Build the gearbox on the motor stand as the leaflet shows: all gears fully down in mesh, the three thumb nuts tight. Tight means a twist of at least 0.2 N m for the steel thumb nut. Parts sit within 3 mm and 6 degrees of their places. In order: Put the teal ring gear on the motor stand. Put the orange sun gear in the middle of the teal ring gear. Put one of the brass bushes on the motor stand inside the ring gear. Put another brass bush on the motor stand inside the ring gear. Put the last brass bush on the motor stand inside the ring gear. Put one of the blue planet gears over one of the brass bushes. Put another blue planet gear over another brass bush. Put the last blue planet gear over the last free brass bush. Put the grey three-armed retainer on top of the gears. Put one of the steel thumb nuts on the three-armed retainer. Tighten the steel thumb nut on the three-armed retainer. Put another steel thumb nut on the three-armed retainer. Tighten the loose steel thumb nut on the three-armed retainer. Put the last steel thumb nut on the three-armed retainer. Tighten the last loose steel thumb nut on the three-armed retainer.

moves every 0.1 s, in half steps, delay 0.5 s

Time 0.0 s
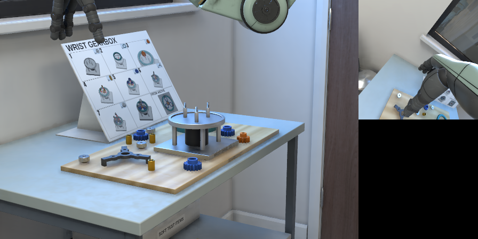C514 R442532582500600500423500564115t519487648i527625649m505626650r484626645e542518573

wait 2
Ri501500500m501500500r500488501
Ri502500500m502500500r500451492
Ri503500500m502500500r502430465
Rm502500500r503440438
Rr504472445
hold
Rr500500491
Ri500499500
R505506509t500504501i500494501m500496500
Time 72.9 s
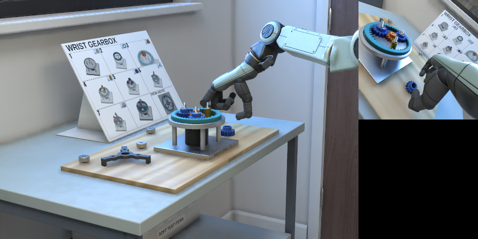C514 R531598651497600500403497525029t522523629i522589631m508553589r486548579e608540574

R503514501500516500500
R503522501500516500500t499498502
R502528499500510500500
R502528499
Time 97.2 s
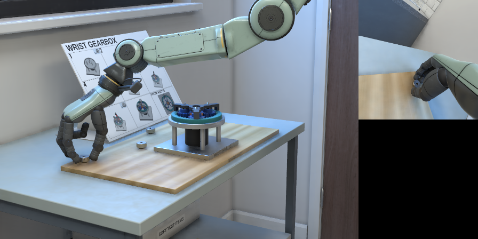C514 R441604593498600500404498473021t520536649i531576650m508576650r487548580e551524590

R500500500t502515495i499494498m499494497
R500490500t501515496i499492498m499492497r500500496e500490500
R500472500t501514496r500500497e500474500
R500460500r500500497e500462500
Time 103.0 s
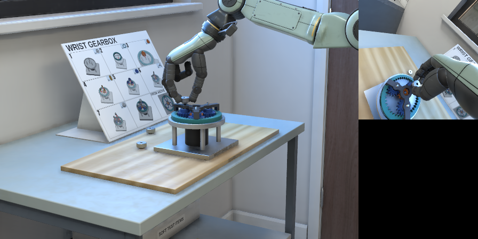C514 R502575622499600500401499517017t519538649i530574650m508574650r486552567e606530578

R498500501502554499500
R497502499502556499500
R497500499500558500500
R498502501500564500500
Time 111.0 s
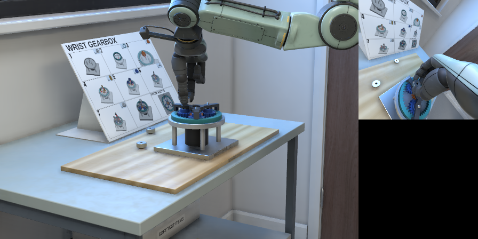C514 R502576622500600502526498597016t519539648i530575649m508574650r486551568e583528581

R499500503t502508498i499497499m500496499
Rt500499500i500499500m500499500
R499500503500492500500i500501500m500501500
R498500501500482500500i500501500
R500500500500462500500t501500500i500502500m500501500
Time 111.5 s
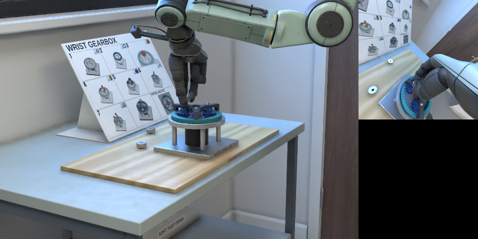C514 R502576622501600502534498594017t519539648i530575649m508574650r486551568e580527581

R502500499500436500500i500502500m500501500
R504500499500420500500t500496500i500504500m500505500
R503500501500420500500i500503500m500505499
R503500501501424502500i500501500
R502500499499430503500m500501500r500498505
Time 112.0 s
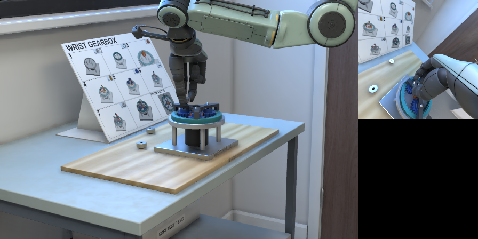C514 R501576622501600502525498597020t518536649i530576650m508576650r486551568e584528581

R502500499499436503500t500499500i500501500r500497508
R500500500501440502500t501500500r500497508
R500500500501442502500m500499500r500499506
R501500502498446501500r500500504
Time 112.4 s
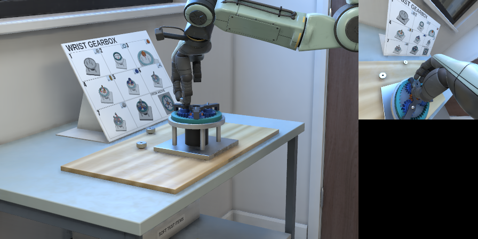C514 R502576622501600502468499595028t519533649i530579650m508580650r486551568e601530580

R503502501498448501500
R501500502499448503500r500500502
R500500500499448503500
R500498500500448500500
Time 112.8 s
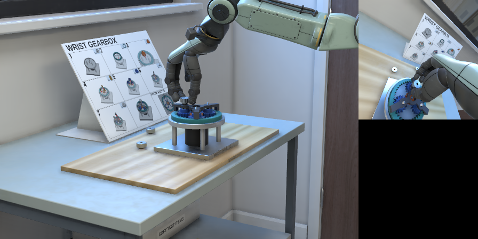C514 R502576622500600502427499569029t519532649i530580650m508581650r487548576e609530578

R501500502500446500500
R501502502498442501500
R499500503497438499500
R499500503499432498500
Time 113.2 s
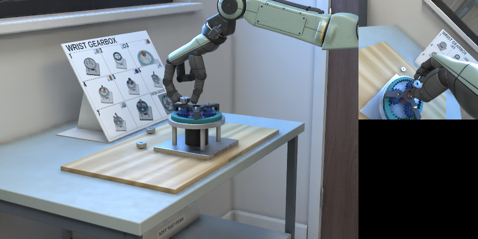C514 R502576622499600501406499534029t519532649i530580650m508580650r487548579e608530577

R501500502499426498500
R501500502499420498500
R499500503497414499500
R499500503497412499500
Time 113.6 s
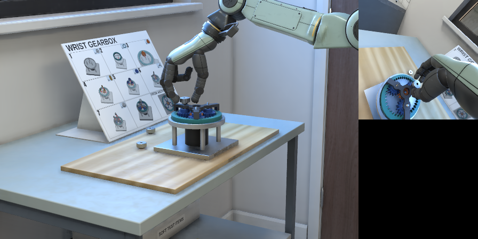C514 R502576622498600500400498492029t519532649i530580650m508580650r487548580e601530582

R498500501499422498500
R500500500499440496500
R500498500499466496500
hold
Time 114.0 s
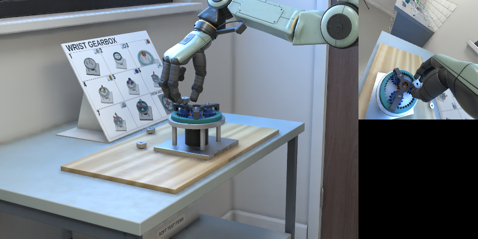C514 R502576623498600500421499439029t519532649i530580650m508580650r487548580e588528593

hold
hold
R502500499t500502500m500499500
Rt500505500i500496500m500495500
